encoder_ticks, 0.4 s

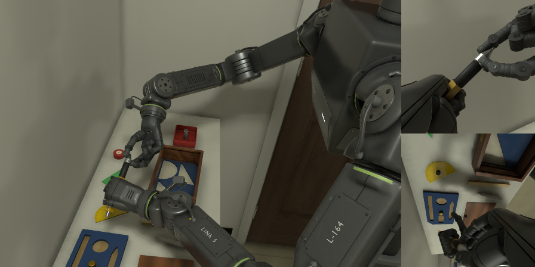R joints 42 29 -58 88 93 -54 162, 516 32 988, 38 92 -7, -50 14 -85, 11, tips 13 27 104, 20 50 105, 5 52 105, -9 36 47, -18 35 43. L joints 18 33 -54 95 -48 -27 116, 546 73 914, 54 -49 -69, -82 -9 -57, 18, tips -12 -5 100, 17 -36 54, 5 -35 54, -9 -33 46, -18 -32 48. Torso joints 840. Base. Camera 338 636 1516, 3 -82 -57, -99 -12 12
2526,2377,1387,3055,3104,1433,3891,11,13,27,104,20,50,105,5,52,105,-9,36,47,-18,35,43,2254,2427,1429,3133,1496,1738,3362,18,-12,-5,100,17,-36,54,5,-35,54,-9,-33,46,-18,-32,48,840,0,0,2048

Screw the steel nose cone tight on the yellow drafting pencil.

2515,2375,1394,3039,3059,1465,3465,23,13,21,104,20,57,105,5,58,105,-8,34,49,-18,34,43,2255,2427,1428,3133,1499,1737,3361,19,-12,-6,100,16,-38,53,5,-36,52,-9,-34,46,-18,-35,46,840,0,0,2048
